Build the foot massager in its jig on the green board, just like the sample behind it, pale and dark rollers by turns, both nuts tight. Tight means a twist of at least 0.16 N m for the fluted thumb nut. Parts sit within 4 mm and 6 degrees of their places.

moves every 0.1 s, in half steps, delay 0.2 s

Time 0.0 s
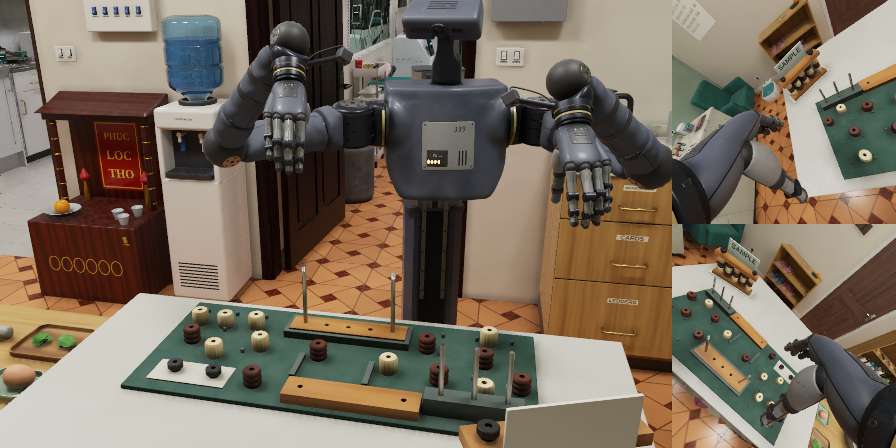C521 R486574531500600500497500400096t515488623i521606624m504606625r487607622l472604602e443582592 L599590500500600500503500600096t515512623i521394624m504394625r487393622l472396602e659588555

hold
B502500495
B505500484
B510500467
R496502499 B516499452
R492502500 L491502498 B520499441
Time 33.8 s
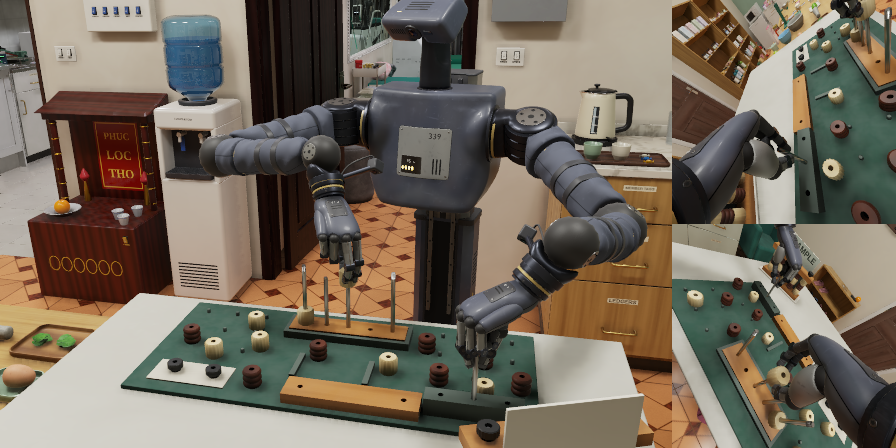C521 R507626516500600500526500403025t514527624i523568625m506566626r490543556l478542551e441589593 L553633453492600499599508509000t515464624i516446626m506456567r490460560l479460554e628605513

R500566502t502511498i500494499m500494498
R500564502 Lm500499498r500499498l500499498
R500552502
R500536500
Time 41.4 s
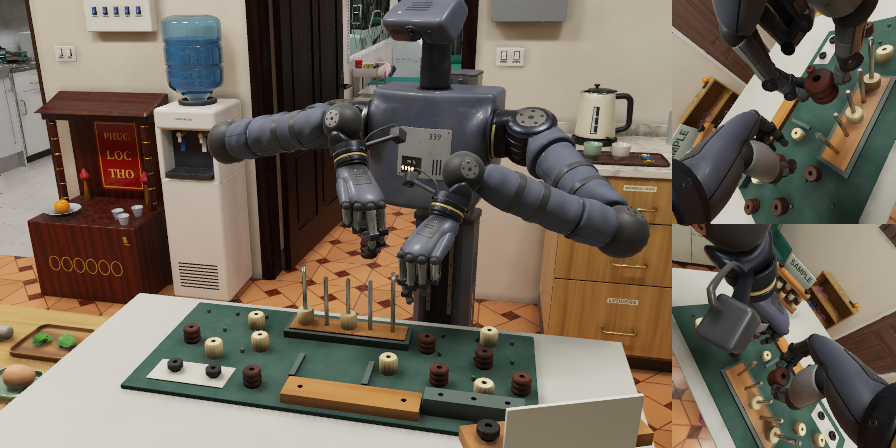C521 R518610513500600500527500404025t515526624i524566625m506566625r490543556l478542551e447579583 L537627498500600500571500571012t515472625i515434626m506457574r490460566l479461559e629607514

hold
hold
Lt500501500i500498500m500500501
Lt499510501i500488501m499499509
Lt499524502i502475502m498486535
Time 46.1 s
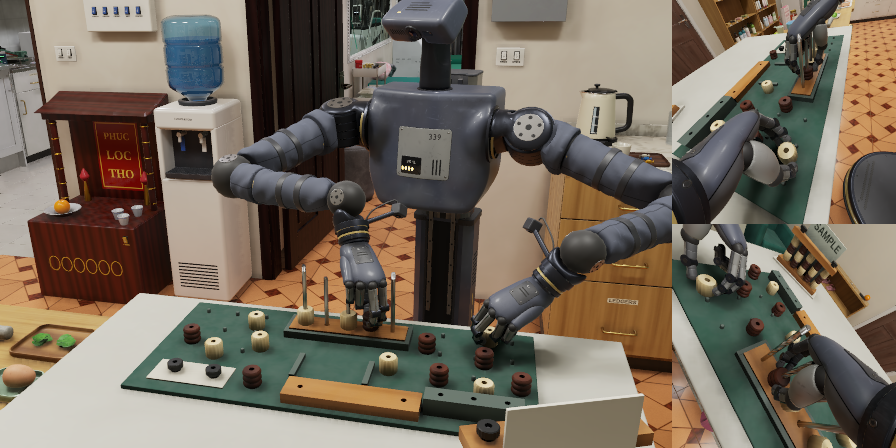C521 R518646513500600500526500404025t514526624i524565625m506566625r490543556l478542551e447598586 L572651505483591537590500543029t515476625i524432625m507431625r490460566l479461559e670603538

Rt500498500i500503500m500503500 Lt500496499m500501500
R500498500t500497500i500504500m500504500 L498490500t501489497i499504498m500503498r500499498l500500498
R500494500t500497500i500505500m500505500r500499502l500499501 L496474501500496500500t501483496i499506498m499504498r500500497
R500482500t501492500i500508500m500509500r500500503l500499504 L482456501500488500500m499506498l501500497
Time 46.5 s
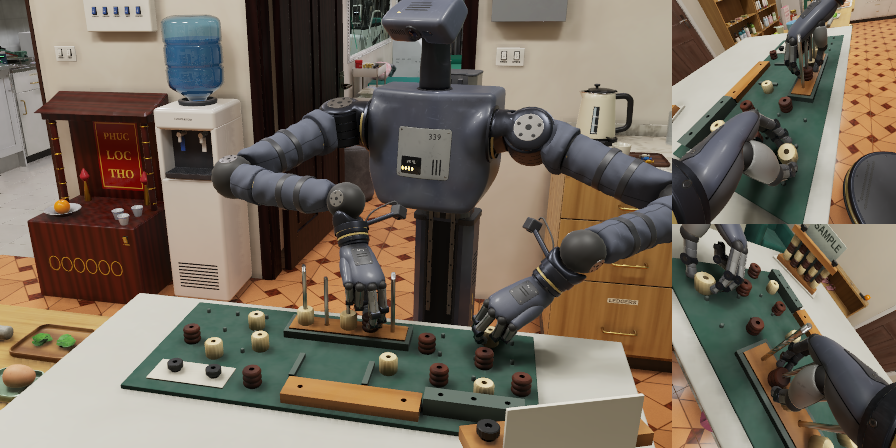C521 R518646513500600500526500403031t514523624i524569625m506569626r490543556l478542551e448598586 L572650505483591537590500543027t515475625i524434626m507433625r490460566l479461559e670603538

R500464502i500508500r500499503l500499503 L462442503500478500500i499507498r500500497
R496442501500504500500r500498507l501499505 L444430505500472500500i499508498r500500497l501499498
R492424500500512500500l501499504e497454493 L432420505500466502500m500507497l500500498
R479414498500516500500l500500503e493450497 L430416505500464502500r500500497l500500498
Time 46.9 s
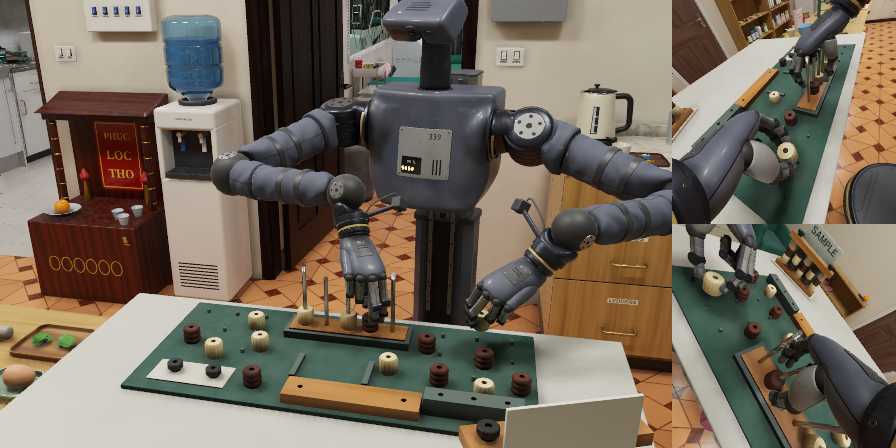C521 R518639513500600500525500403047t515516624i524578625m506578626r490541560l478540555e447595586 L564638505478591534583500555025t515473624i524434625m506433625r490460562l479460556e668602535

R464414495500518500500r500500502l500500502e487450507 L430414505500464500500
R444426492500518500500r500500502 L430416505502464500500r500499497l500499498
R425442490500518500500 L426416506502462500500
R410464489500518500500l501500501 L426428506500464500500
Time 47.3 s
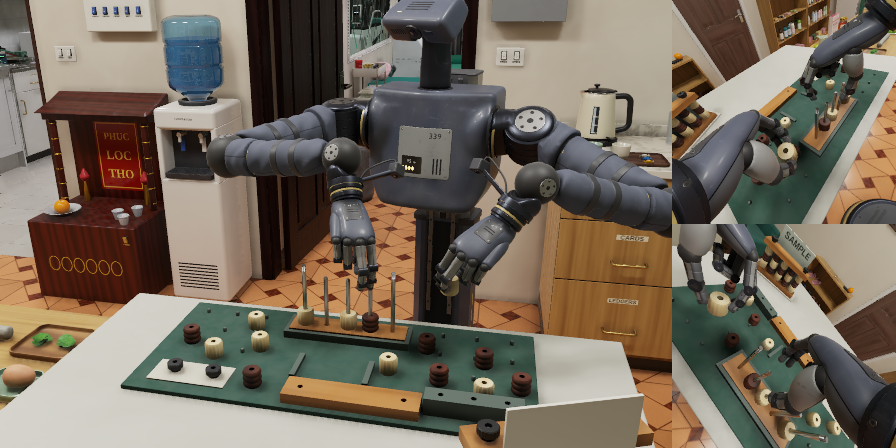C521 R510621512500600500512500401048t515515624i524578625m506578626r490540565l478540558e445584587 L549620506469591527566500575025t515473624i524434625m506433625r490460559l479460554e655603525

R406482487500518500500 L426444506500468500500m500506498r500499498l500499498
R404500488500516500500l501499501 L440470505500474500500
R404514486500516500500 L460502504500482500500
R410530487500518500500 L480518502500490500500r500498499
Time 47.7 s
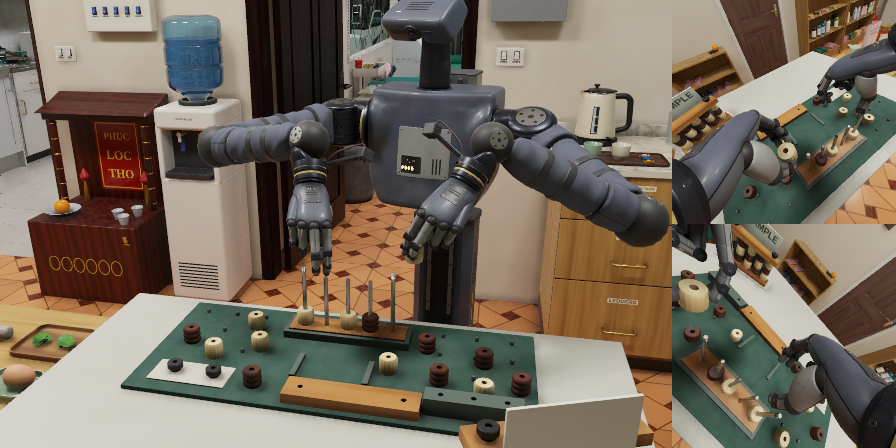C521 R490616509500600500499500400048t515515624i524578625m506578626r490540566l479539559e439583595 L534608506464591519546500589025t515473624i524434625m506433625r490459557l478458551e634602514

R419544489500518500500e486514525 L494516501
R431562491500518500500e490520522 L502510500e506498501
R446578494500518500500
R467580496500516502500
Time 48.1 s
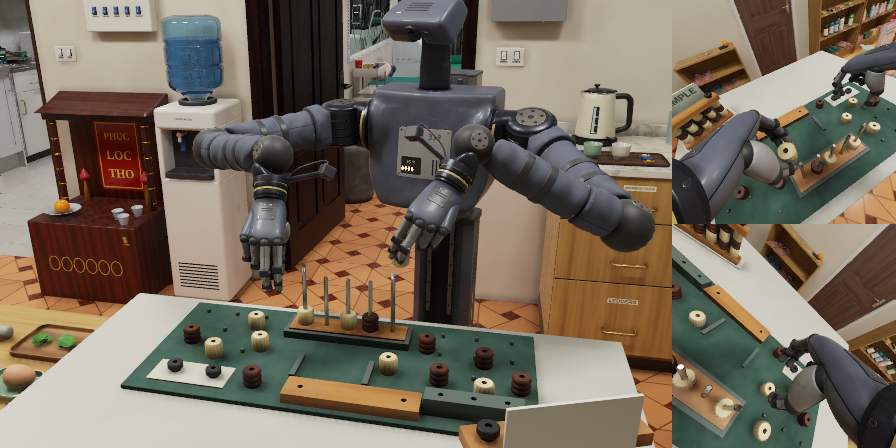C521 R472626506501600500486500401048t515515624i524578625m506578626r490540566l479539560e436587601 L531611506463591517542500591025t515473624i524434625m506433625r490457556l478458551e632603514

R484570499498514502500
R494548499498510500500
R498532500500506500500
R500516500
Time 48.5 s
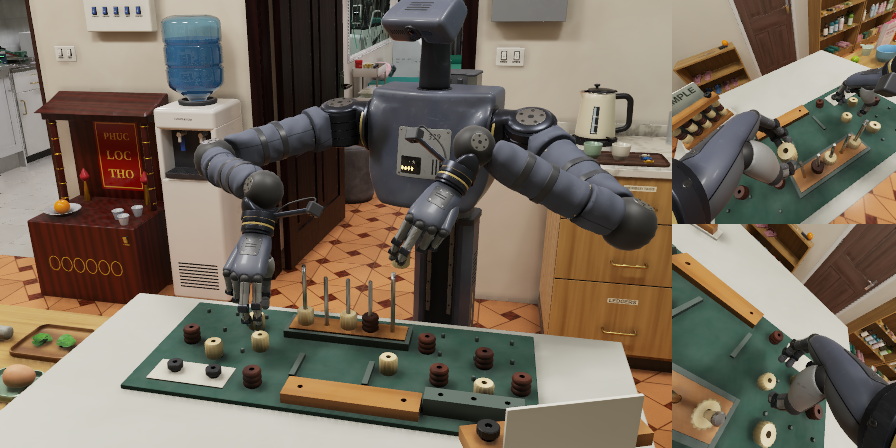C521 R467640506500600500476500403048t515515624i524578625m506578626r490540566l479539560e436593602 L531611506463591517542500591025t515473624i524434625m506433625r490457556l478458551e632603514

R502506500
hold
hold
R500502500 L498500502
R500512500 L495504507
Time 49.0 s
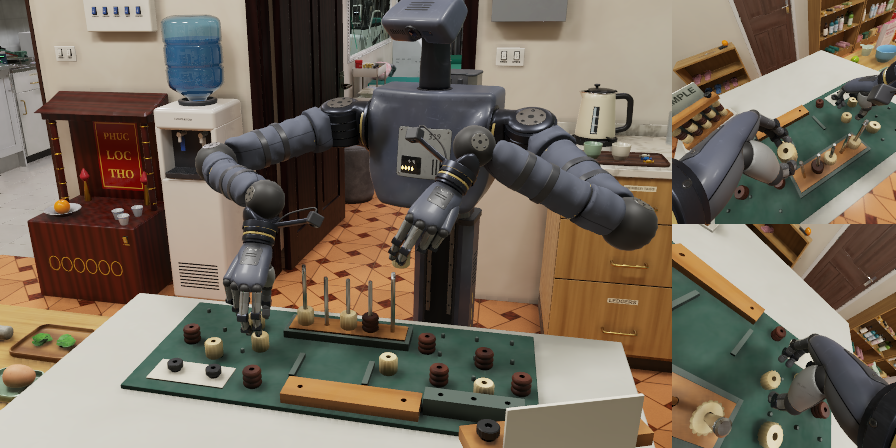C521 R467643506500600500475500403048t515515624i524578625m506578626r490540566l479539560e436595602 L531611506463591517542500591025t515473624i524434625m506433625r490457556l478458551e632603514

R500524500 L490510514
R500530500 L487516519
R498530500t500504500i500496500m500495500 L487520519
R498522500t500505500i500495500 L492516514
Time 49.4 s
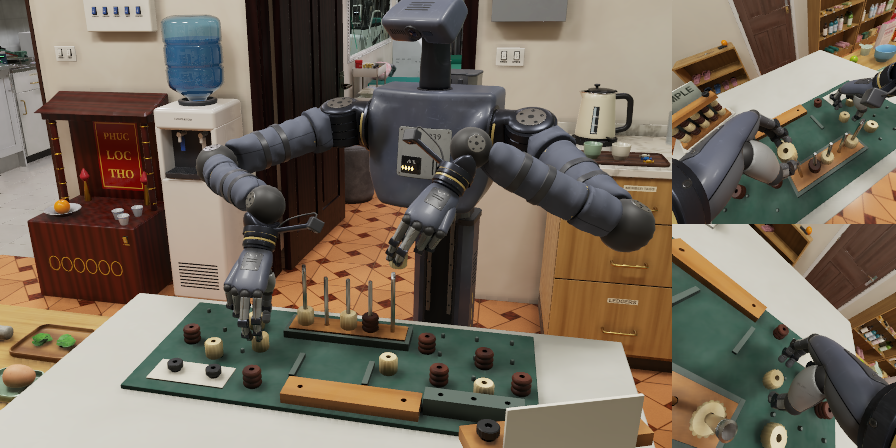C521 R467647506500600500475500403048t515515624i524578625m506578626r490540566l479539560e437597602 L529613509463591517542500591025t515473624i524434625m506433625r490457556l478458551e630604514

R500514500t500505500i500495500m500495500 L499510506
Rt500504500i500495500m500494500 L502508500
Rt500504500i500495500m500494500 L500510500
R500500500t500504500i500495500m500494500 L500512500
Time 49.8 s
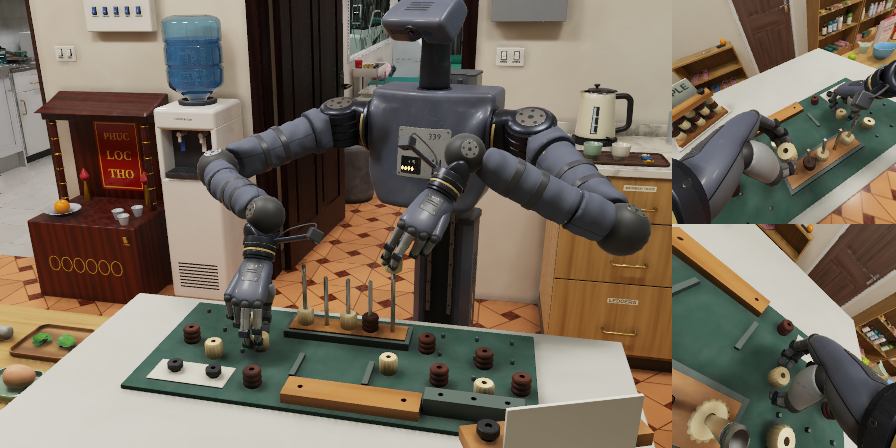C521 R467651506500600500475500403037t515520624i524572625m506572626r490540566l479539560e437598602 L528616511463591517542500591025t515473624i524434625m506433625r490457556l478458551e630606514

Rt500504500i500495500m500494500e498492500 L500512500
Rt500504500i500495500m500494500 L500506500
Rt499500500i500495500m500499500
Ri500495500
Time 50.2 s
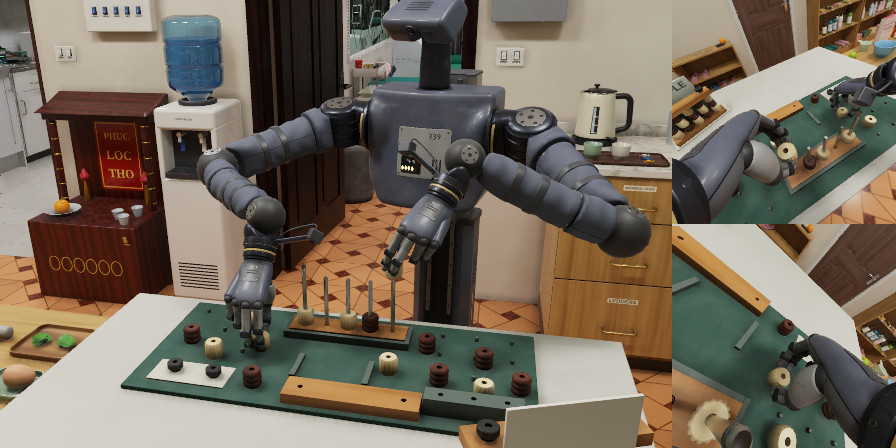C521 R467651506500600500475500403028t515523625i524566625m506566626r490540566l479539560e437597602 L528618510463591517542500591025t515473624i524434625m506433625r490457556l478458551e631607515

Rt500505499i499499500m500496499
Rt501511498i499498499m500493498r500501498l500501498
Rt502512498m500494498r500500497l501500497
R500498500t501513498i500496499m500494498l501500497 L500502500
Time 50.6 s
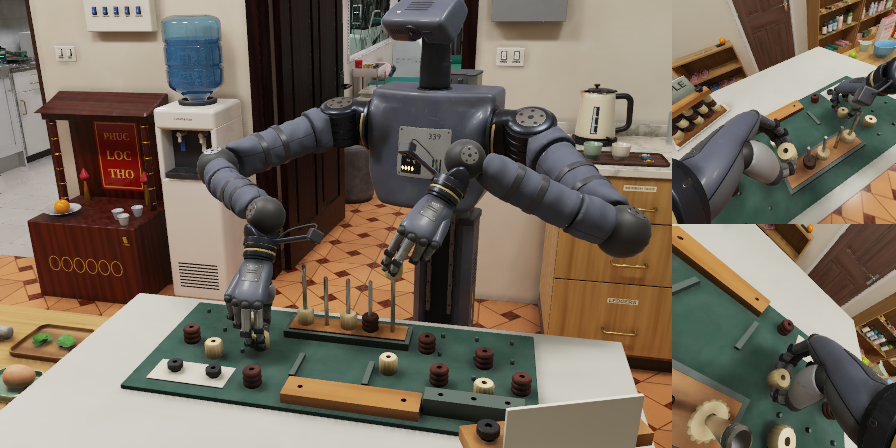C521 R467651506500600500475500403027t515523625i524565626m506565626r490540566l479539559e437597602 L528618511463591517542500591025t515473624i524434625m506433625r490457556l478458551e630607515

R500484500r500500497l501500497 L500514500
R502464502500498500500m500493497r500500497 L500530500
R513442502500490500500i499495498r500500497l500500498 L500550500
R525424503500484500500t500512497r500500497l500500498 L500564500
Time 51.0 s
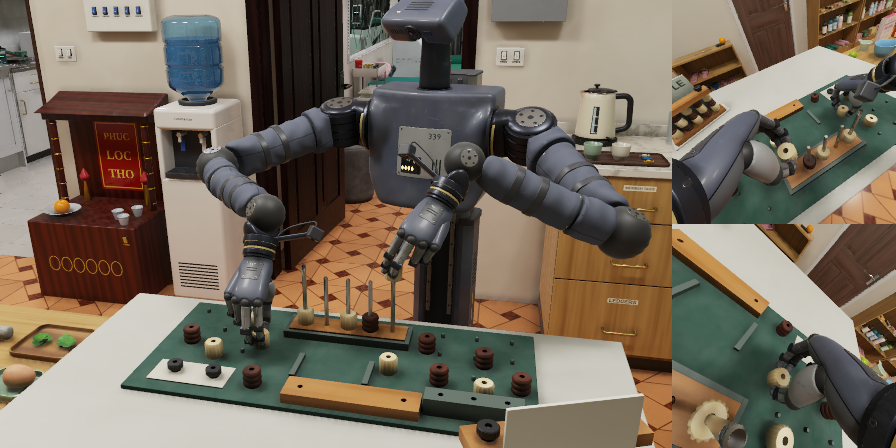C521 R467647506500600500475500403025t516524625i524565626m506565626r490540562l479539556e436596602 L528621510463591517542500591025t515473624i524434625m506433625r490457556l478458551e631609515

R546416507500482500500l500500498 L502578500
R565418510500480500500t500513497r500501497l500501498 L502582500
R577422510500478500500i499495499l500501498e508460476 L500572500
R581428511500478500500t500514497r500501498 L500556500e510518512
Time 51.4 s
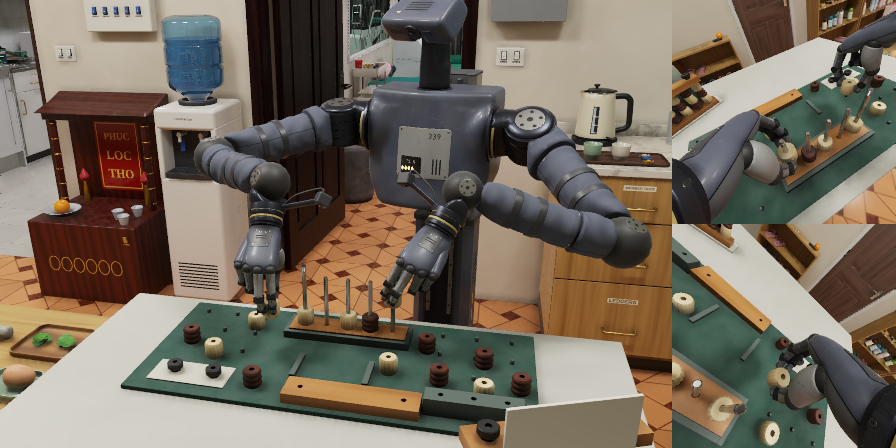C521 R476630507500600500488500401025t516524625i524565625m506565626r490540559l479540553e436589600 L528637510463591517542500591025t515473624i524434625m506433625r490457556l478458551e635616520

R586432512502478500500t500515496i499494499m499492497r500501499l500501499 L500536500
R588434514502478500500r500501499l500501499 L500518500t501489498i499506499m500505499
R590438513500480500500 L500508502t500496500i500502500m500502500
R592446513500480500500i499493498r499501499 L500504502t500501500i500499500m500499500
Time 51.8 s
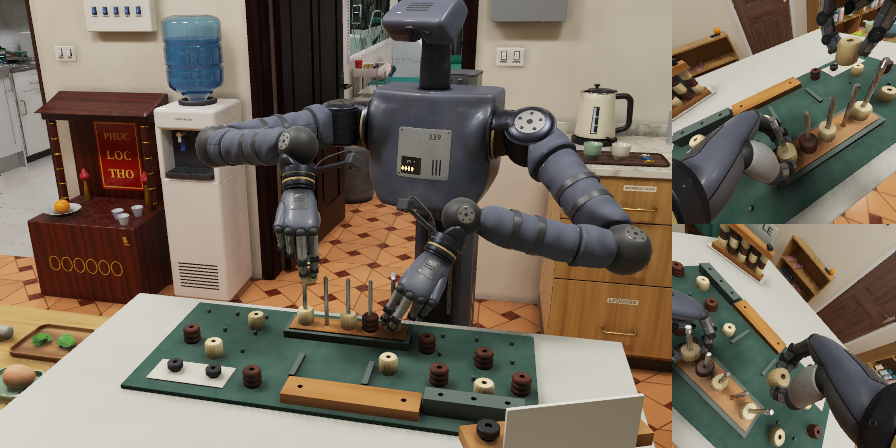C521 R495615510500600500505500400025t516525625i524565625m506565626r490541557l478541551e440581593 L528646510463591517542500591025t515474624i524434625m506433625r490457556l478458551e636619522

R590462513500480500500 L500502500t500502500i500498500m500498500
R581482511500482500500 L500500500t500503499i500497499m500496499
R556506508500488500500 L500498500t500504500i500496500m500496500
R529522505500492498500 L500490500t500503500r500502502l500501502
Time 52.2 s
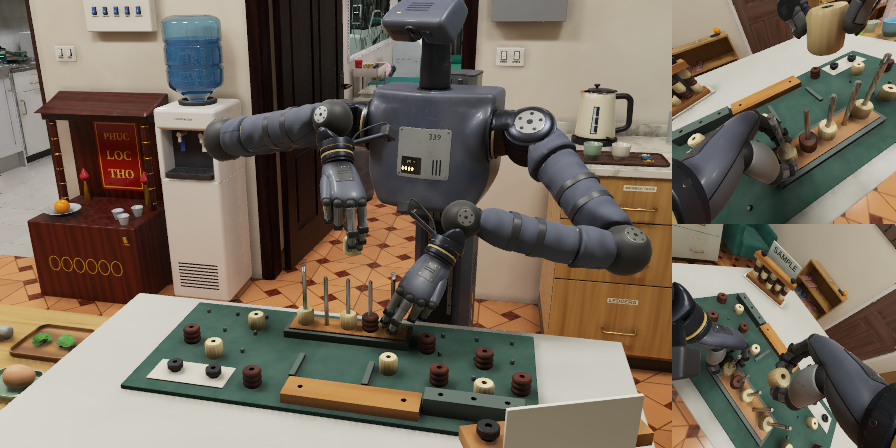C521 R514607513499600500519500402025t516525624i524564625m506565626r490542556l478541551e446577585 L528646510463591517542500591030t515476625i524432625m506431625r490457556l478458551e636619522

R511522502 L500474500t500508500i500492500m500493500r500501504l500501503
R500514502 L502458500500504498500t500506500i500493500m500494500r500503505l501502506
R500508500 L518454488497514493500r500501506
R500502500 L536460475491524487500l500500503
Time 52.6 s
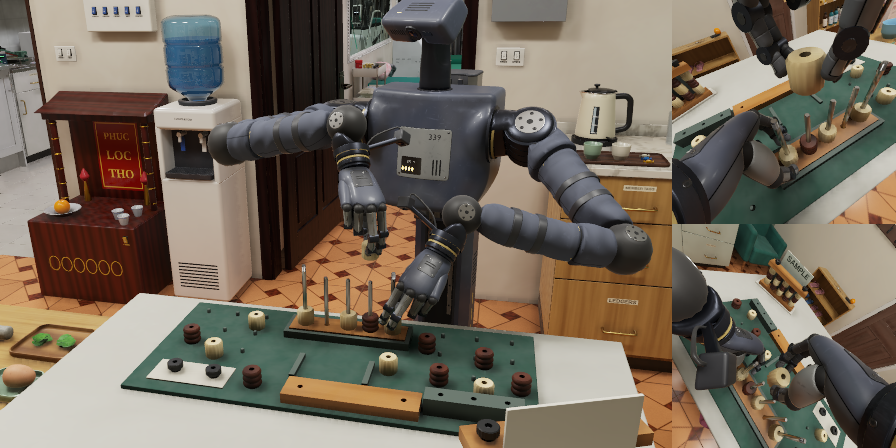C521 R518610513500600500523500403025t516525624i524564625m506565626r490542556l478541551e448579583 L528641510463591518543500590044t515483625i524424625m506424625r490459560l478460554e636617521

L552474464491530485500r500499503l500500502
L560486460489532484500r500500502l500500502
L562494460489532486500r500500502l501501502
L562500460487532486500
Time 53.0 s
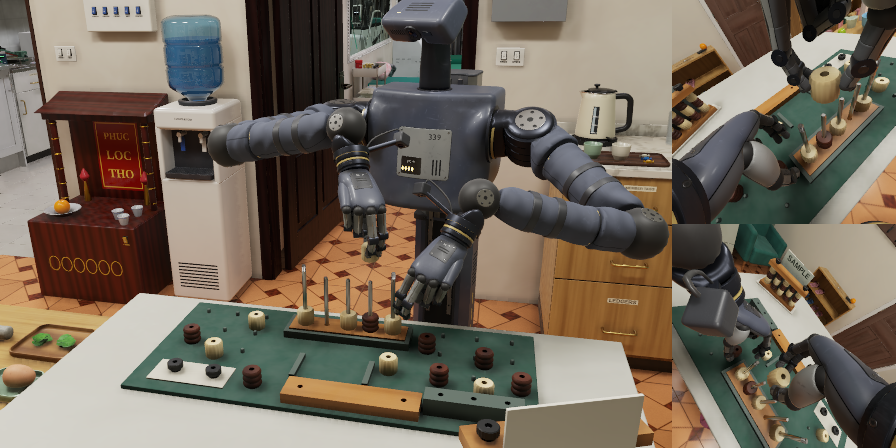C521 R518611513500600500522500403025t516525624i524564625m506565626r490542556l478541551e448580583 L539635504477596517560500580048t515485625i524422625m506422625r490459564l478460558e644608520

L562504460485532487500
R500500500t499515496r500501499 L562506462485532487500
L562512462486532488500
L560516462486530488500
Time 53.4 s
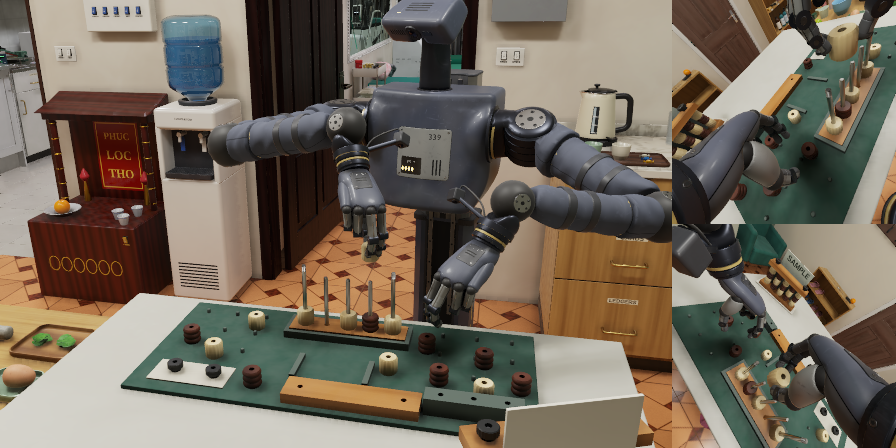C521 R518611513500600499522499403025t516525624i524564625m506565626r490542556l478541551e447580583 L553636495491599511578500563048t515485625i524422625m506422625r490460566l479461559e654602524

L549520470486526490500e530482517
L535522479489522494500
L518522488493514495500
L507518497495508497500
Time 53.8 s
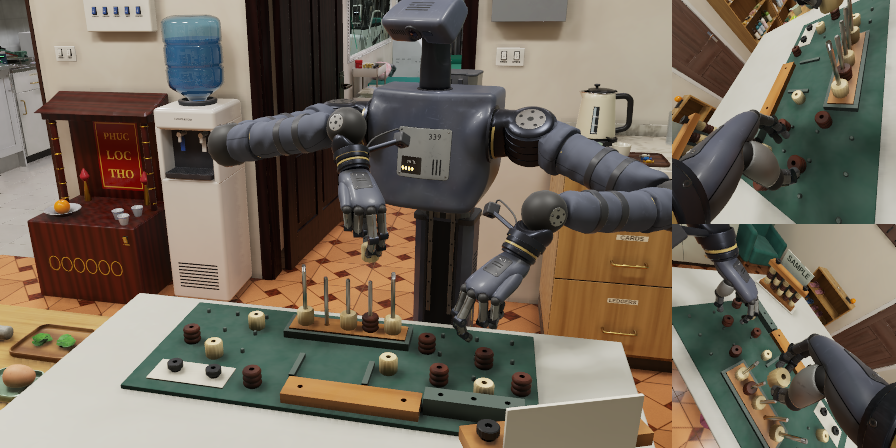C521 R518611513500600500522499403025t515525624i524564625m506565626r490543556l478541551e447580583 L564640488499600502589500546048t515485625i524422625m506422625r490460566l479461559e660599527

L502508500
hold
hold
R500508500 L500512502
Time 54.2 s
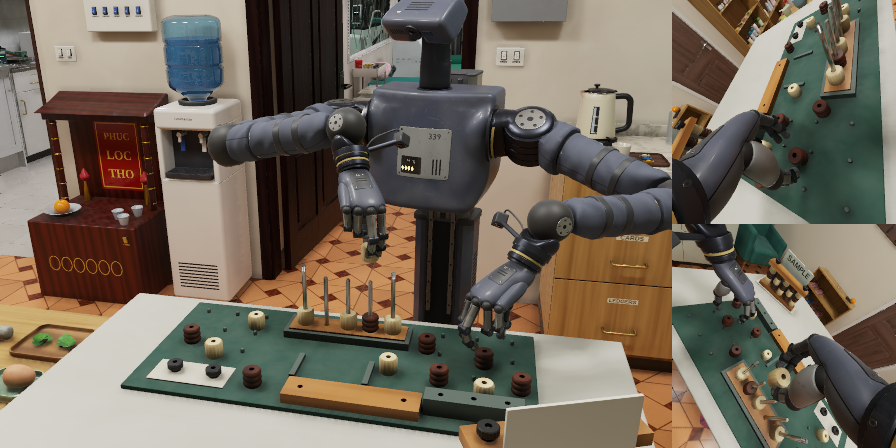C521 R518611513500600500522500403025t515525624i524564625m506565626r490543556l478541551e447580583 L565643487500600500590500543048t515485625i524422625m506422625r490460566l479461559e661599528

R500518500 L500526502
R500528498 L500532500
R500532498 L500530500t500495500i500504500m500504500
R500530498 L500522500i500505500
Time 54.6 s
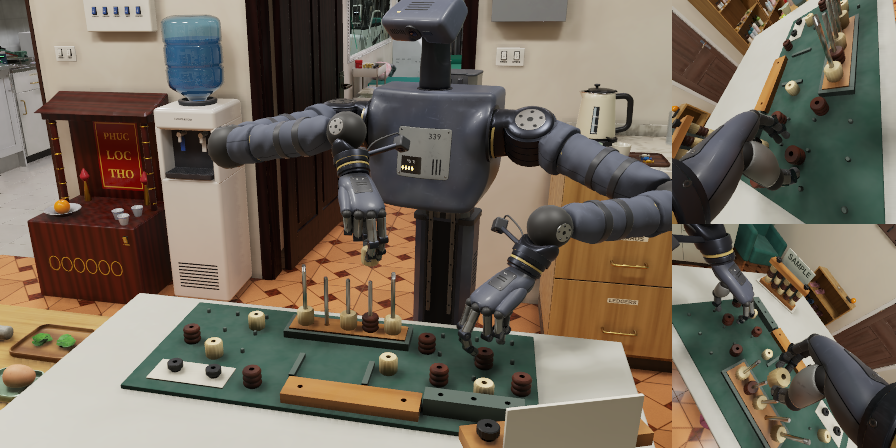C521 R518614513500600499522499403025t515525624i524564625m506565626r490543556l478541551e447582583 L565647487500600500590500543048t515485625i524422625m506422625r490460566l479461559e661600528

R500526500e498506502 L500514502t500495500i500505500m500504500
R500518500 L500506502t500495500i500505500m500504500
R500510500 Lt500495500i500505500m500504501
R500510500 L500500500t500495500i500505500m500504500
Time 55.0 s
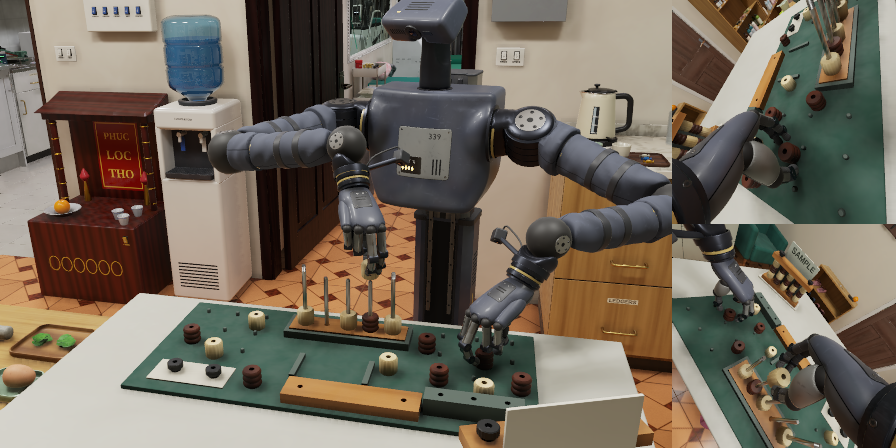C521 R518620513500600500522500403025t515525624i524564625m506565626r490543556l478541551e447584584 L565651487500600500590500543037t515479625i524428625m506427625r490460566l479461559e661602529

R500510500 Lt500495500i500505500m500505500
R500510500 Lt500495500i500505500m500505500
R500510502 Lt500500499i499500500m500505500
R500506502 Lt500496499i499502500m500501500
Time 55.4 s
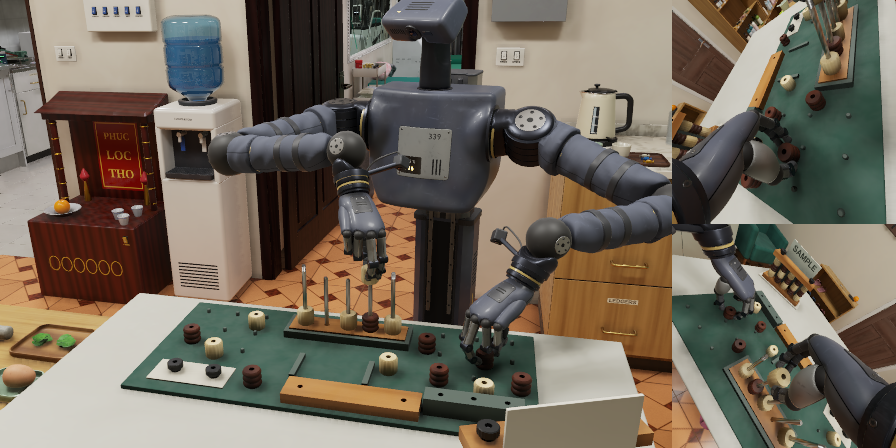C521 R518622513500600500523500403025t515525624i524564625m506565626r490543556l478541551e447585584 L565651487500600500590500543027t515475625i524433626m506432625r490460566l479461559e661602529

R500502500 Lt501490498i499504499m500502499r500500499l500500499
Lt501484496i500507498m500504497r500500497l500500497
Lt501484496i499507498m500506497l501500497
R500502500 Li499509498m500507498r500500497
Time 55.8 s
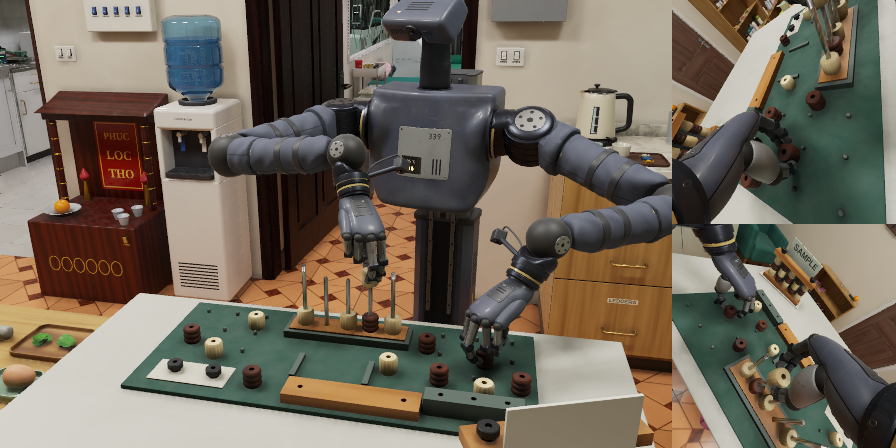C521 R518623513500600500522499403025t515525624i524564625m506565626r490543556l478541551e447586584 L565651487500600500590500543026t515473624i524433626m506432625r491460564l479461558e661602529

R500512500 Lm500507498r499500497l501499497
R500524502
R500540502 Lr500500497l500500498
R500552500 Lr500499497l500500498
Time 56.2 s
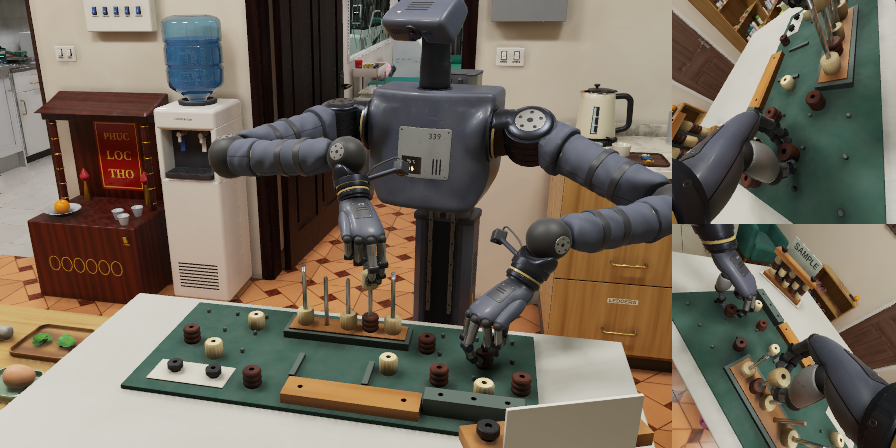C521 R518626513500600500522500403025t515525624i524564625m506565626r490543556l478541551e447587584 L565651487500600500590500543025t515473624i524434626m506433625r490460561l479460555e661602529

R500552500
R500542500
R500528500 Lt502485496r500499498l500499498
R500516500t500511498i499495499m500494498
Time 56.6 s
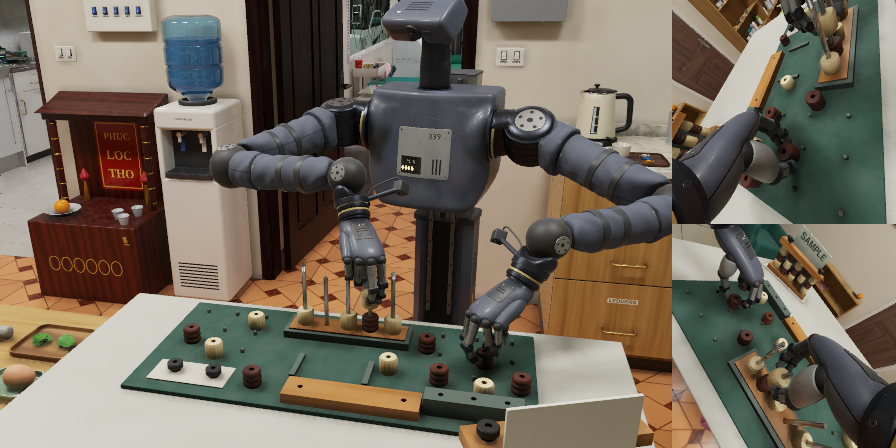C521 R518636513500600500522500403025t515525624i524564625m506565626r490543556l478541551e447593585 L565651487500600500590500543025t515473624i524434626m506433625r490459558l479460553e661602529

R500508500t500504499i500498499m500498499
R500504502t500499500i500501500m500501500 Lr499499499l500499499
Rt500498500i500502500m500502500
Rt500497500i500504500m500503500
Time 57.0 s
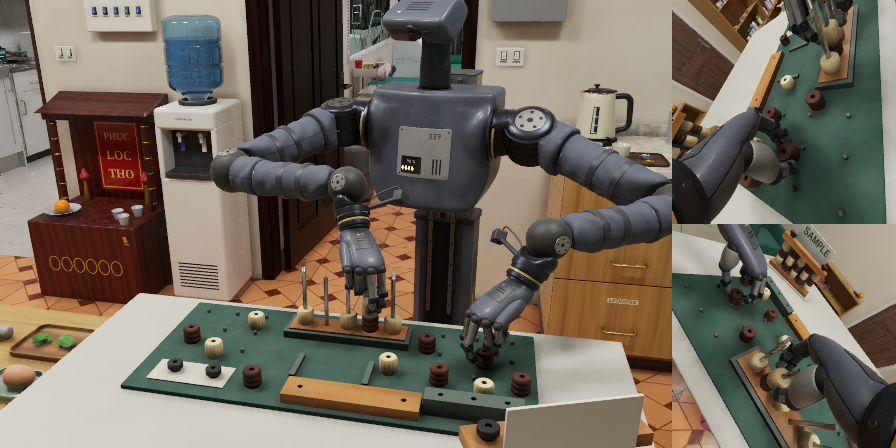C521 R518639513500600500522500403027t515523624i524565625m506566626r490543556l478541551e447595585 L565651487500600500590500543025t515473624i524434626m506433625r490458556l478459551e661602529

R500496500t500496500i500504500m500504500
R500490500i500505500m500505500r500499502l500499501
R500474500t500493500i500510500m500510500r500499503l500499503
R498456498t500495500r500500505l501497504 L500496500
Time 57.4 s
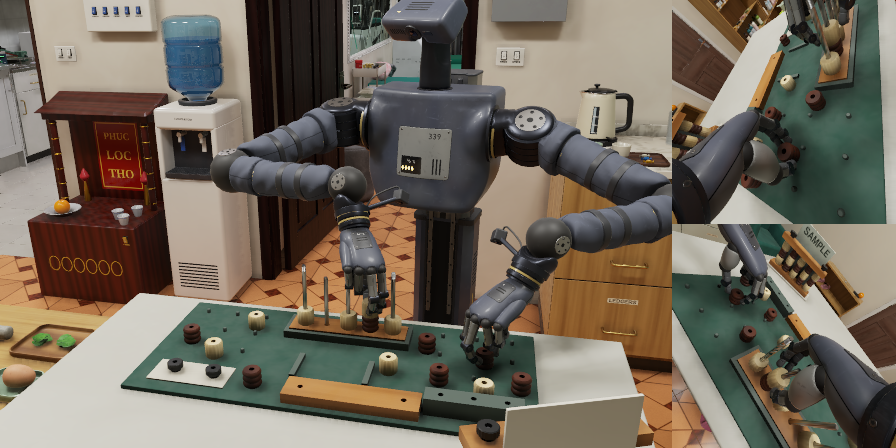C521 R518638513500600500522500403035t515520624i524570625m506570626r490542556l478541551e447594585 L565651487500600500590500543025t515473624i524434626m506433625r490458556l478458551e661602529

R488436492t500497500r500500505l501499506e495458497 L500484500
R474426483m501502499r500499503l500500504 L498466502
R449442465r500500502l501500503 L487444507500496500500
R428468453r500500502l500500502 L472430513500492500500
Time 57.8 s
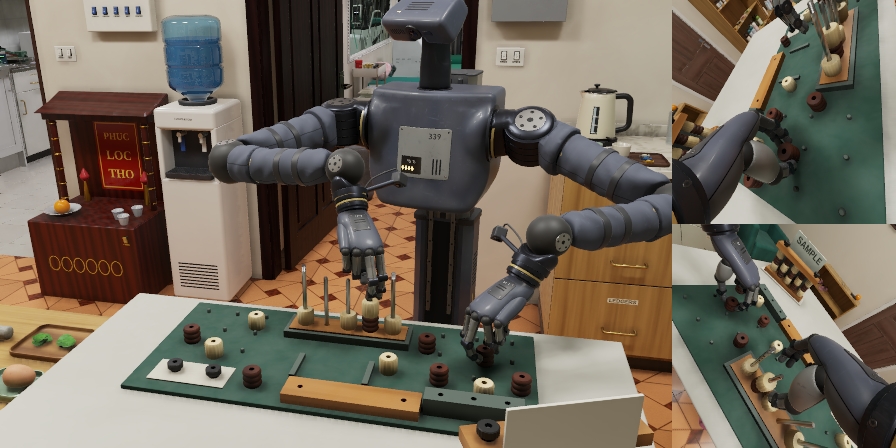C521 R515625511500600499523499403048t515515624i524578625m506578626r490541562l478539557e446587585 L565647488500600500590500543025t515473624i524434626m506433625r490458556l478458551e661600528

R416496445502510500500r500500502 L449426522500490500500
R414516443500520500500r500500502l500500501 L433428531500488500500
R416530445500526500500 L423432535500488500500
R419536446500528500500r500499501l501500501e504510497 L420436538500490500500
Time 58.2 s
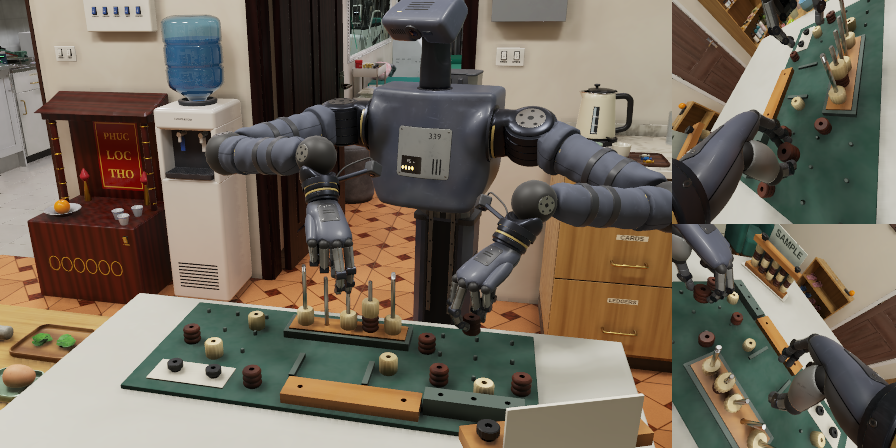C521 R499623499500600500516500401048t515515625i524578625m507579625r490541564l478539559e445586586 L555632492500600500587500550025t515473624i524434626m506433625r490458556l478458551e653599522

R423538448498528500500r500499501e509508492 L418442538500490500500e408482454
R423540448498528502500 L416444540500488500500
R423542448498528502500 L414444541500488500500
R425544449498526500500r500500501 L414448541500490500500
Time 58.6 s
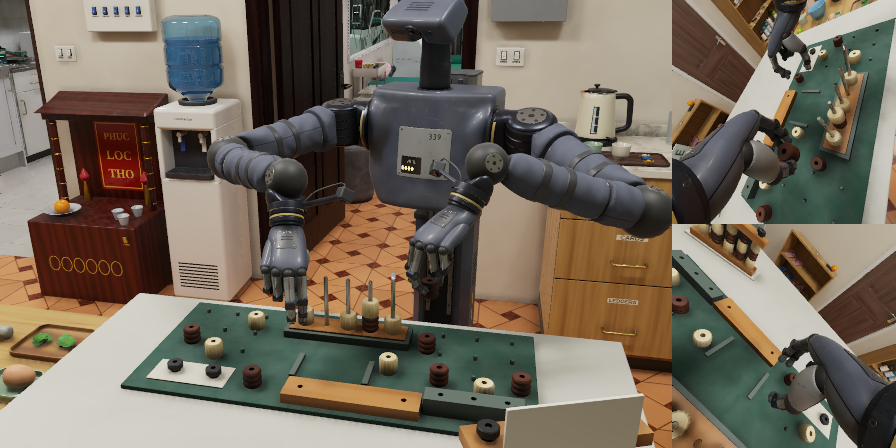C521 R481631488500600500495501400048t515515625i524578625m507579625r490540565l479539560e447588584 L538619500500600500582500557025t515473624i524434626m506433625r490458556l478458551e634596513

R437542459498522500500 L414450541500490500500
R454536470500518502500 L412454541500488500500
R474528483500512502500 L409460544500488500500
R490520492498508500500 L409470546498490500500
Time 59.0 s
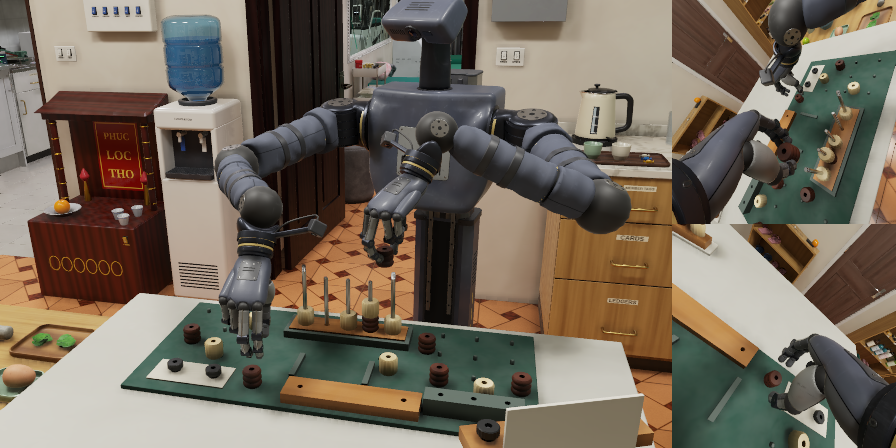C521 R467640479500600501478501402048t515515625i524578625m507579625r490540566l479539560e452592580 L519608509500600500577500564025t515473624i524434626m506433625r490458556l478458551e611591508

R498510498 L416490542498490500500
L427510536500490500500t503486496i499509497r500499500e425492514
R500500500 L453526521e457500510
L479530508500496502500
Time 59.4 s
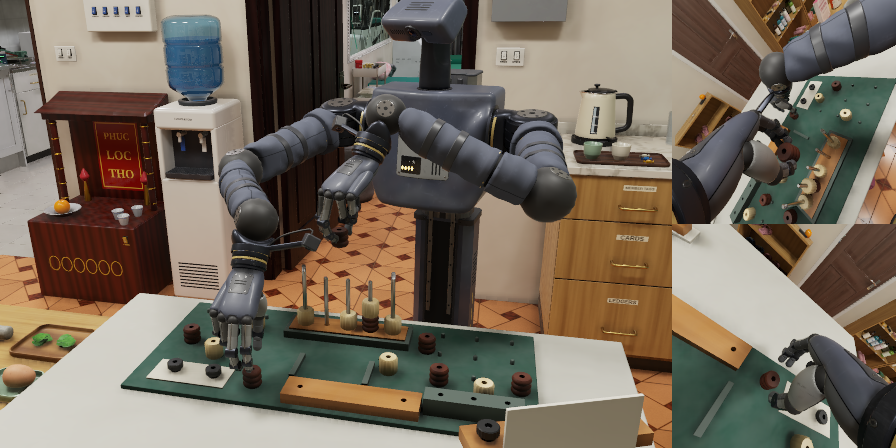C521 R466642478501600500475500403048t515515625i524578625m507579625r490540566l479539560e453593580 L500605518500600500572500570025t515473624i524434626m506433625r490457556l478458551e589587510

L496524501
L500516502
hold
hold
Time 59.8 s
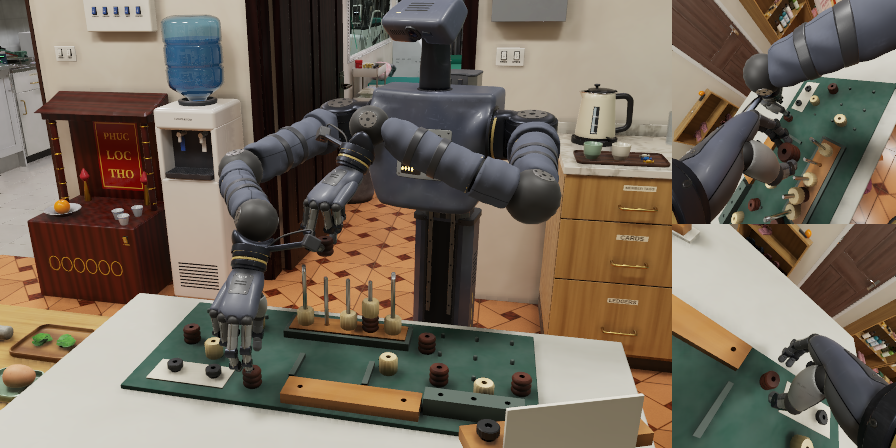C521 R466643477500600500475500403048t515515625i524578625m507579625r490540566l479539560e453593580 L497610519500600500571500571025t516473624i524434625m506433625r490457556l478458551e587589511

hold
hold
R502512500 L502508500
R500526500 L500518500
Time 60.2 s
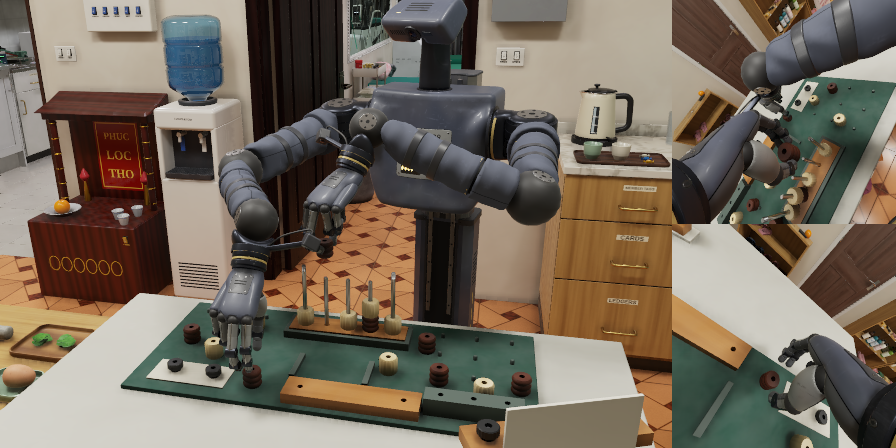C521 R466643477500600500475500403048t515515625i524578625m507579625r490540566l479539560e453593580 L497611519500600500571500571025t516473624i524434625m506433625r490457556l478458551e588589511

R500534500e504506497 L500528500
R500530500t500505500i500496500m500496500e504508497 L500532498
R502520500i500495500m500495500e504508497 L500530498
R502514502t500505500i500495500 L500526500
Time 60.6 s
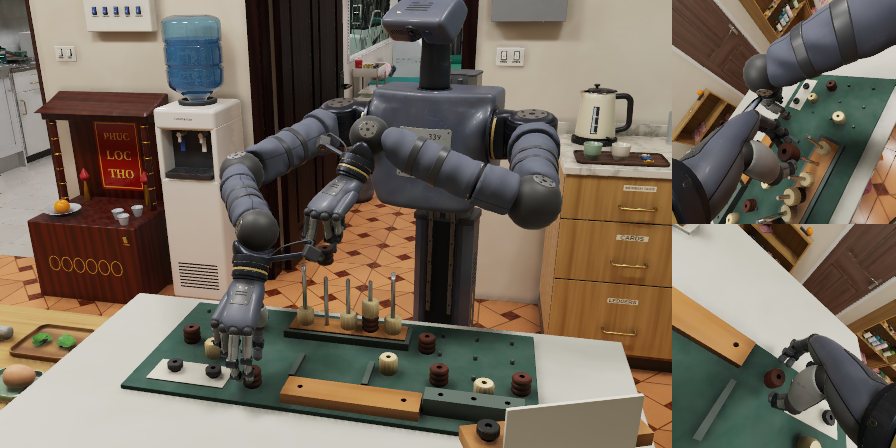C521 R466649477500600500475500403047t515516625i524578625m507578625r490540566l479539560e453595579 L497616518500600500571500571025t516473624i524434625m506433625r490457556l478458551e589592511

R500506500t500505500i500495500m500495500 L500518502
Rt500504500i500495500m500495500 L500512502
Rt500504500i500495500 L500508500
Rt500505500i500495500m500495500 L500510500
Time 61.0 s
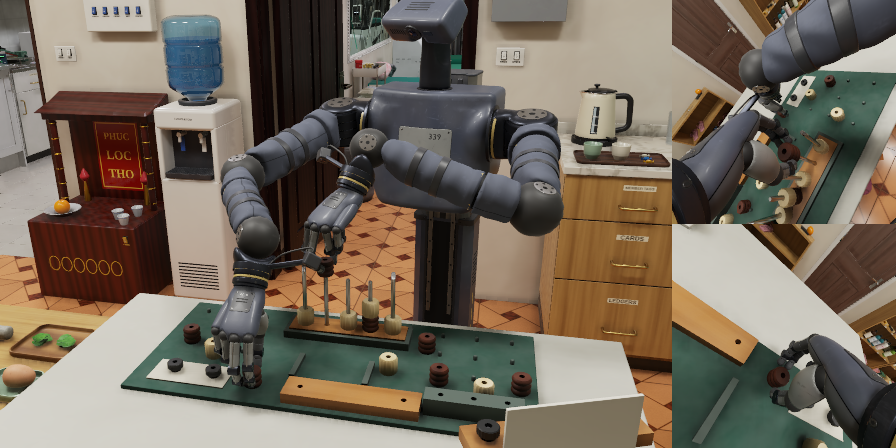C521 R466651477500600500475500403034t515522625i524571625m507571625r490540566l479539560e454596579 L497620519499600500571500571025t516473624i524434625m506433625r490457556l478458551e589594511

Rt500505500i500495500m500496500 L500512500t501485497
R500500502t500500499i499500500m500496500 L500510500
Rt501504499i499498500m500499500 L500506500
Rt501510498i499496499m500498499r500500498l500500498
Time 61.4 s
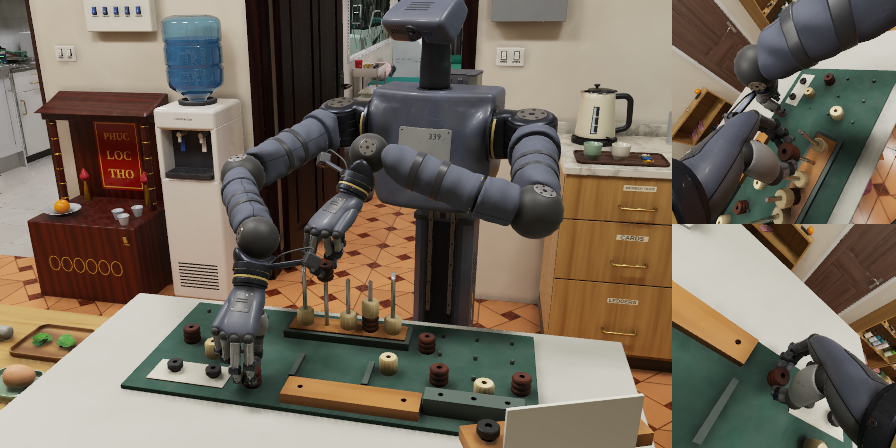C521 R466650477500600500475500403028t515524625i524567626m507567625r490540566l479539560e454596579 L497623518500600500571500571025t515473625i524434625m506433625r490457556l478458551e590596511

Rt501515497i499493498m499496498r500500497l500500497
Rt501516497i499492498m499494498l501500497
Rm500493498r500500497l501501497 L500502500
Rt502514496i499491498r500500497 L500510500
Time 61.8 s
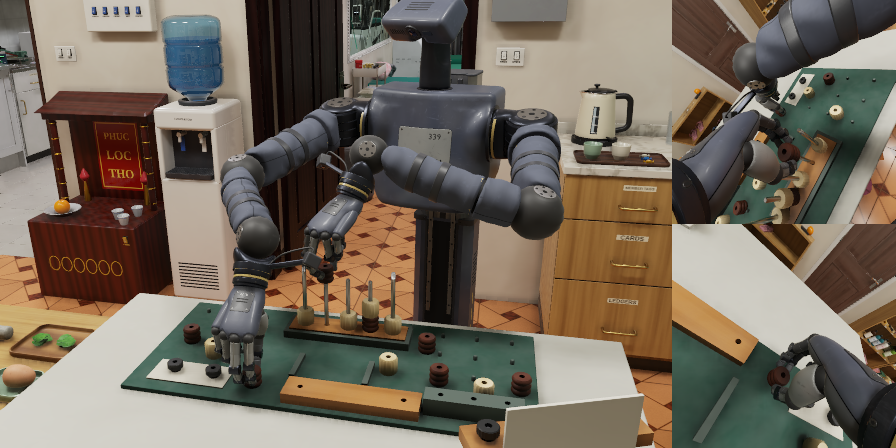C521 R466651477500600500475500403025t514527624i523567625m506567625r490540564l479539557e454596580 L497623518499600500571500571025t515473625i524434625m506433625r490457556l478458551e590596511

Rl500500498 L502524500
Rr500500497l500500498 L502540500
L500552500
Ri499492498r500501497l500501498 L500564500
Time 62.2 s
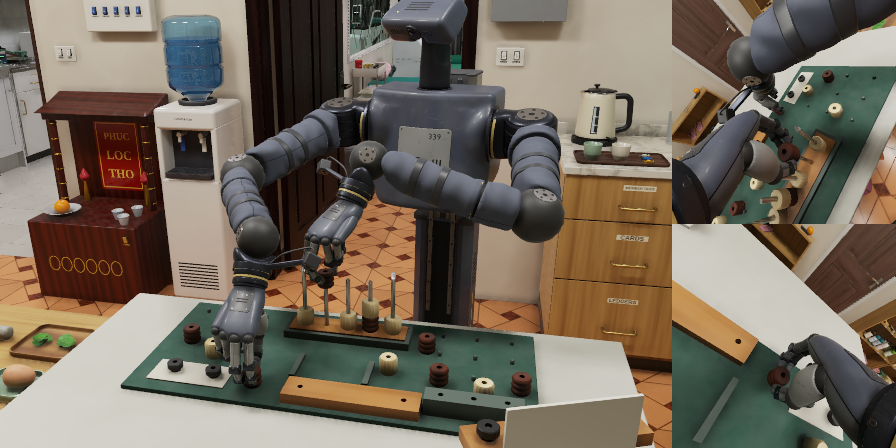C521 R466651477500600500475500403025t515527624i524567626m507567625r490540560l479540555e454596580 L497628518500600500571500571025t515473625i524434625m506433625r490457556l478458551e591599512

L502568500
L500558500
Rr500501498l500501498 L500544502e505518505
L500528502e502506502
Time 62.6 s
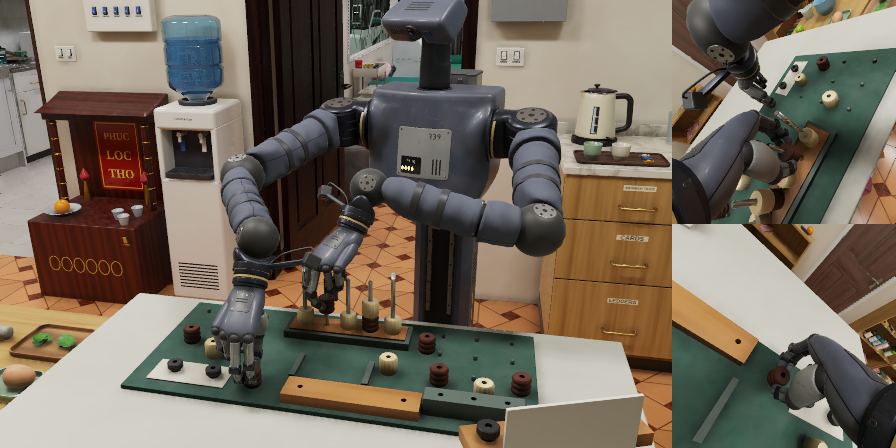C521 R466651477500600500475500403025t515527624i524567626m507567625r490541558l479541553e454596580 L497642518500600500571500571025t515473625i524434625m506433625r490457556l478458551e592606514

L500516500t501488497i499506498m500505498
Rr499501499 L500506500t500496499i500502499m500502499
L500504500t500501500i500499500m500499500
Lt500502500i500498500m500498500
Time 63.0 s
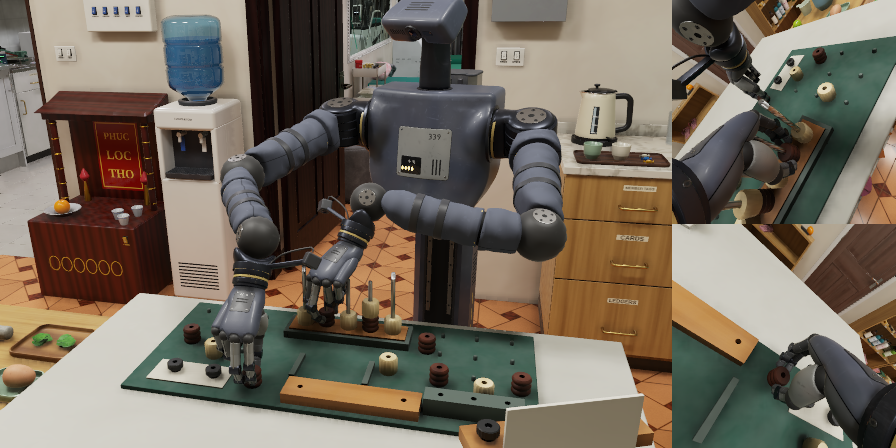C521 R466651477500600500475500403025t515527624i524567626m507567625r490542556l478542551e454596580 L497646519499600500571500571026t515474625i524434625m506433625r490457556l478458551e593607514

R500498500 L500500500t500503500i500497500m500497500
R502484502 L500496500t500504500i500496500m500496500
R503466506 L500490500t500504500i500496500m500496500r500502502l500501502
R510450522500496502500 L500474502t500508499i499491500m500491500r500503504l500501503
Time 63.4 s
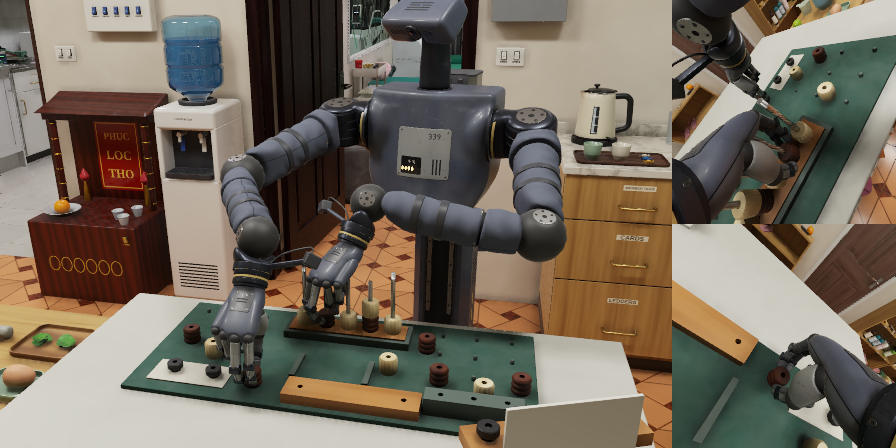C521 R466649478500600500475500403025t515527624i524567626m507567625r490542556l478542551e453596580 L497646518500600500571500571032t515477625i525431625m506430625r490457556l478458551e593607514

R520438543500494502500 L502458502m500494500r500502507l501502506
R527428558500494500500 L508436499l500500504
R530422563500494498500 L515424493m500499500r500500503l500500502
R533418565502492500500e465460539 L532420484r500500502l500500502
